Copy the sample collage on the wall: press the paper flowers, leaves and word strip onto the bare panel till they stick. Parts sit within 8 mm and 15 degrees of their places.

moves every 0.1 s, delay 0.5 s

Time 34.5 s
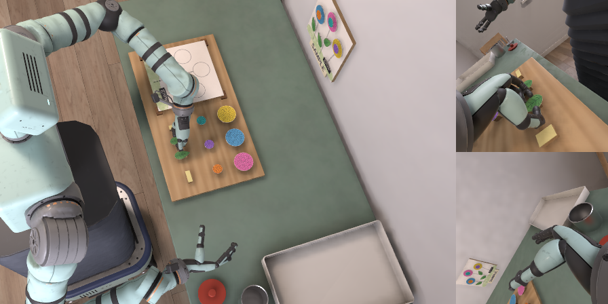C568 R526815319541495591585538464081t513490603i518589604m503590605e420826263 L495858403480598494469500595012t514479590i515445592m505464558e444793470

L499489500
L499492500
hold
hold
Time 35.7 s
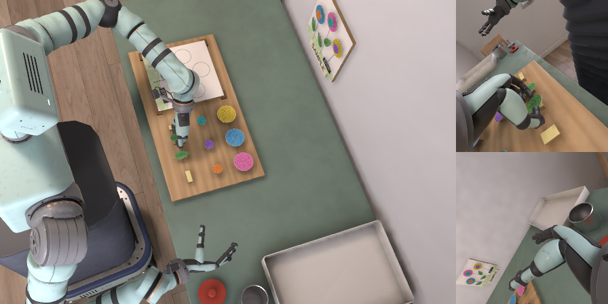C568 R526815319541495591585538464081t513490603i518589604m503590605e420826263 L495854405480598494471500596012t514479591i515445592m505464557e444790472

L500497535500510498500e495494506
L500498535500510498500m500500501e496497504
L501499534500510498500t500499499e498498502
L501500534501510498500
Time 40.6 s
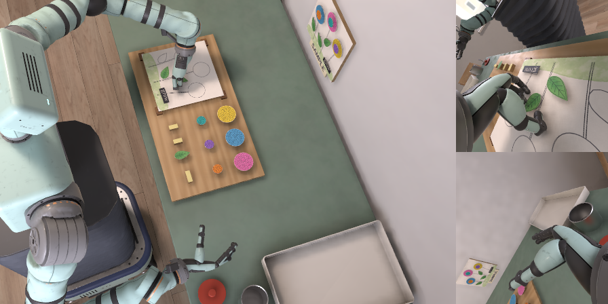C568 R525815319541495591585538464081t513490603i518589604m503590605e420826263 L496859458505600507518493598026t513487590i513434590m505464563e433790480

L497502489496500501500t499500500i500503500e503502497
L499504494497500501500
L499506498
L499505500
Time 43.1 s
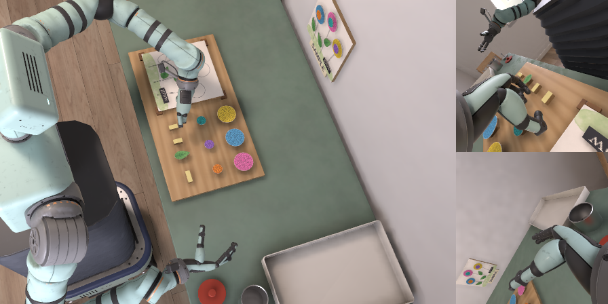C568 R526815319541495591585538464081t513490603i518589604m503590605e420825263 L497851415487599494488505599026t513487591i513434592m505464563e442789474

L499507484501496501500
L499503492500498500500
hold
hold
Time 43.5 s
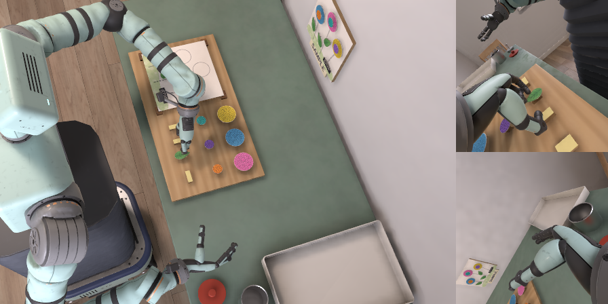C568 R526815319541495591585538464081t513490603i518589604m503590605e420825263 L499853396480598493473501596026t513487591i513434592m505464563e450791466

hold
hold
hold
hold
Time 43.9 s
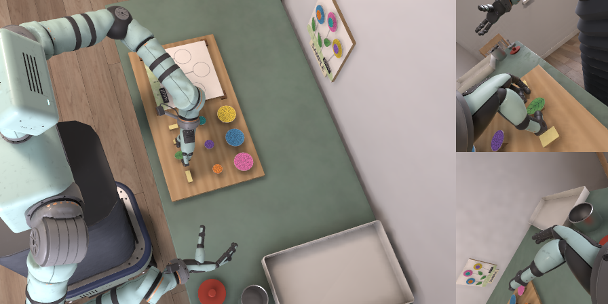C568 R526815319541495591585538464081t513490603i518589604m503590605e420825263 L499856391478597493469500595026t513487591i513434592m505464563e452792463

hold
L498504500t501495500i501506500
L498509500t501489500i501511500e500504498
L499507501t500498499i500501499m500500499e501502498
L500502501t500499499i500500499m500500498
L499500500t500502500i501504500m500499500
Lt500498500i500504501m500500501
Lt500496500i500504500m500500501
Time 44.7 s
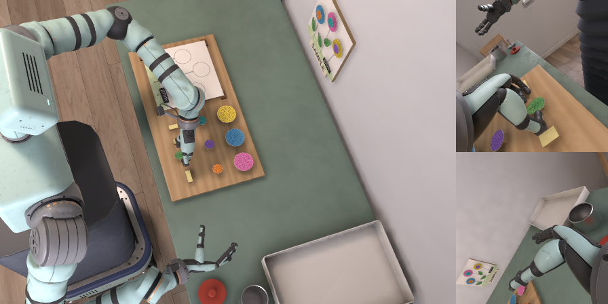C568 R526815319541495591585538464081t513490603i518589604m503590605e420826263 L499857391478597493470500595022t514485591i514438592m505464563e452793463

Lt501496500i500501500
Lt500501500
Lt500499499i500503499m500500498
Lm500500497
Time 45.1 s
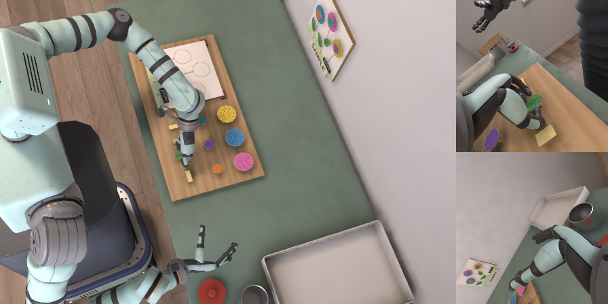C568 R526815319541495591585538464081t513490603i518589604m503590605e420826263 L499859391479597493469500595017t514482590i514442591m505463562e452793462

Lt500498499
Lt500498500m500500497
L499498501i500503500
Lm500500498
L499498500i501503499
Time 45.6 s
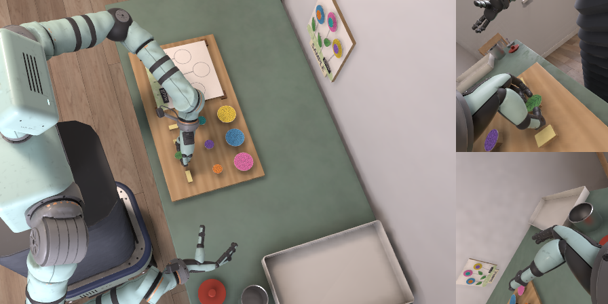C568 R526815319541495591585538464081t513490603i518589604m503590605e420826263 L499859391479597493470500595014t514480590i514444591m505463561e452793462

L499498500
L499498500
L499496500
L499494501
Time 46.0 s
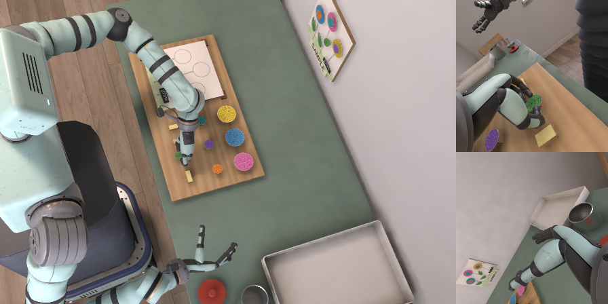C568 R526815319541495591585538464081t513490603i518589604m503590605e420826263 L499858391479597493470500595012t514479590i514444592m505463558e452793462

L499491501
L499489500
L499492500
hold
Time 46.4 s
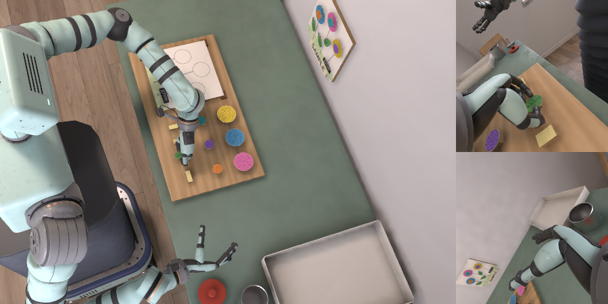C568 R526815319541495591585538464081t513490603i518589604m503590605e420826263 L499858391479597493470500595012t514479591i515445591m505463557e452793463

hold
hold
L498497505500498500500
L497495511500496500500
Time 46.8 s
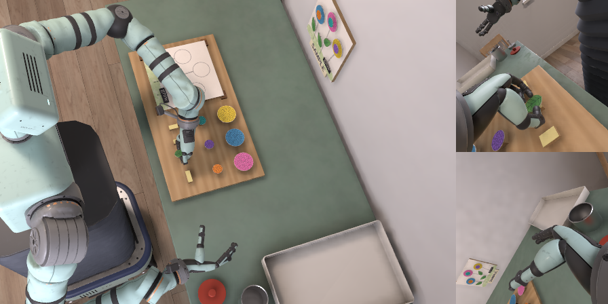C568 R526815319541495591585538464081t513490603i518589604m503590605e420826263 L499855391479597493470500595012t514479591i515445591m505463557e452791463

L496495518500495499500i500501500
L495495524500494499500
L494494530500493499500
L493495533501492499500t500500499
L493496535501492499500m500500501
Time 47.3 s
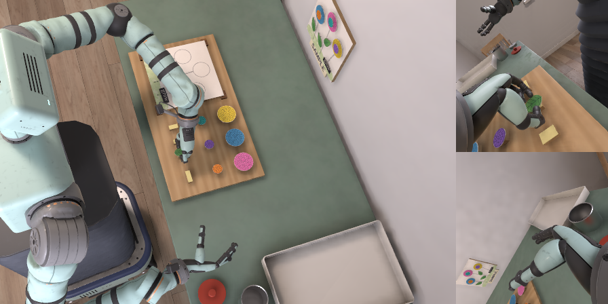C568 R526815319541495591585538464081t513490603i518589604m503590605e420826263 L498854393479597493467500594012t514479591i515445591m505463557e450790466

L493497535501492500500
L493497535501491500500
L494497535501491499500
L494498534501492499500e478491516
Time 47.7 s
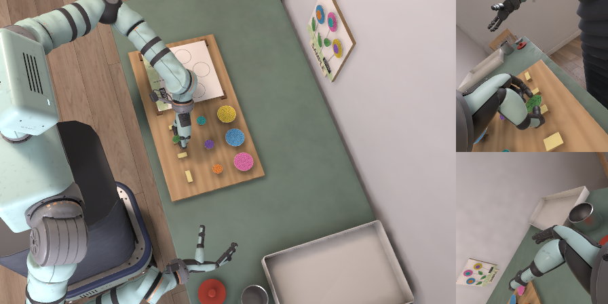C568 R526815319541495591585538464081t513490603i518589604m503590605e420825263 L496852406482598491456500590012t514479590i515445592m505463557e442787475

L493499534501492499500e479491514
L493499535501492499500e477492513
L493499535501491499500
L494499534501491499500
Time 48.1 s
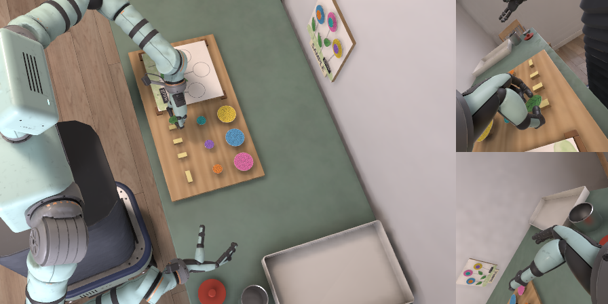C568 R526815319541495591585538464081t513490603i518589604m503590605e420825263 L492851421484598490445499583012t514479590i515445592m505463558e431784483

L494499534501492499500
L494500534501492499500
L493500534501491499500
L493501534501491499500
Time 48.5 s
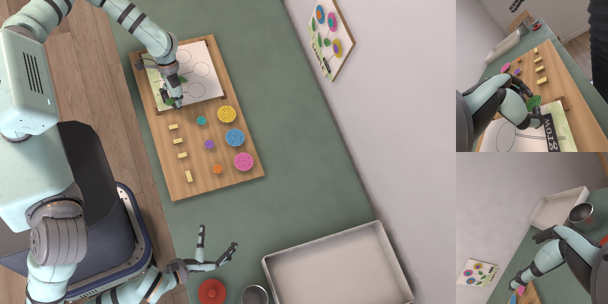C568 R526815319541495591585538464081t513490603i518589604m503590605e420826263 L489851437487599490434499575012t514479590i515445592m505463558e420780489

L494501534501492499500
L494502534501492499500
L493503534501491498500
L494504530501492499500
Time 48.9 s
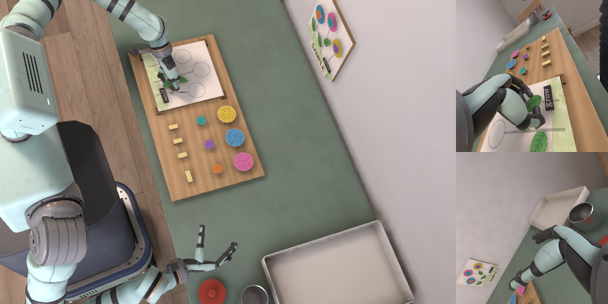C568 R526815319541495591585538464081t513490603i518589604m503590605e420826263 L486852452490599490425499566012t514479590i515445592m505463558e411778491

L495504525501493499500e493497501
L496504518501495499500
L497503512501497500500
L498501506501498500500
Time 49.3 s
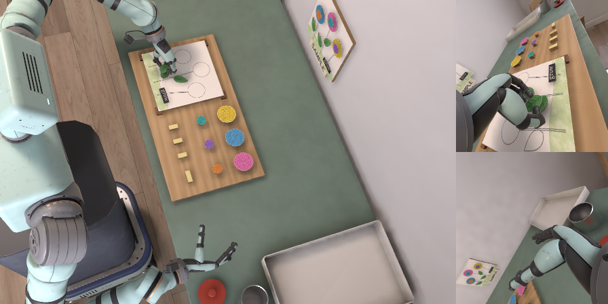C568 R525815319541495591585538464081t513490603i518589604m503590605e420826263 L483853468493599489417500555012t514479590i515445592m505463558e403777493

hold
hold
hold
hold
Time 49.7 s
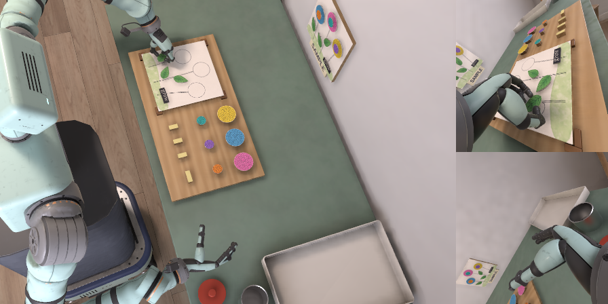C568 R525815319541495591585538464081t513490603i518589604m503590605e420826263 L481856477495599490412500548012t514479590i515445592m505463558e401777493

hold
L500498498
hold
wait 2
L499502500502500503500
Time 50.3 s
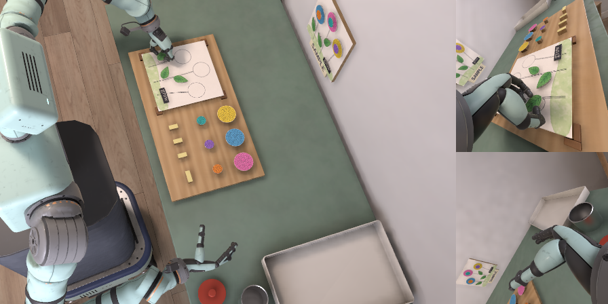C568 R526815319541495591585538464081t513490603i518589604m503590605e420826263 L481856477495599490412500548012t514479590i515445592m505463558e400777493

L498506500504501506500
L499506499503500505500
L500504499
L499502500
L498502500
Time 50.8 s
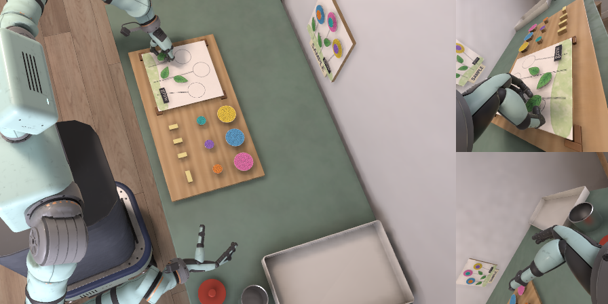C568 R525815319541495591585538464081t513490603i518589604m503590605e420826263 L481856477494599491412499548012t514479590i515445592m505463558e401777493

hold
hold
hold
Li500501500
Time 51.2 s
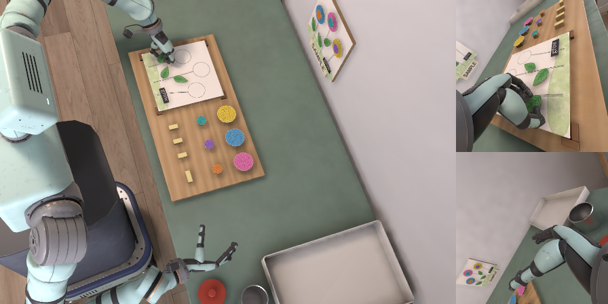C568 R526815319541495591585538464081t513490603i518589604m503590605e420825263 L480859477488599494412493548012t514479590i515445591m505463558e404777492

L499502500i500500501
L498501500t500501500i500499500
Lt500502500i500498500
L498501500t500503500i500497500
L498500500t499504501i499496501
Lt499507501i498490501m500500502
Lt499505501i498489501m500500503
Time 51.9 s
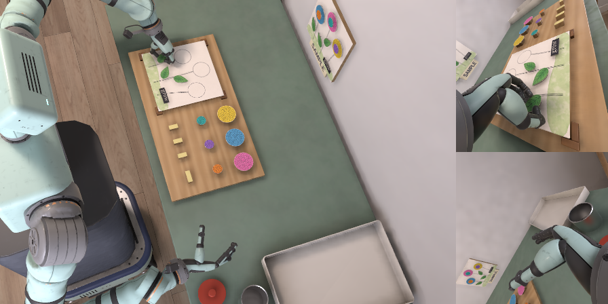C568 R525815319541495591585538464081t513490603i518589604m503590605e420826263 L480859477488599494412493548013t514479589i515444591m505463558e404777492

Li498489501m500500503
Li498491501m500500502
L499499500
L499494500499500497500m500500501
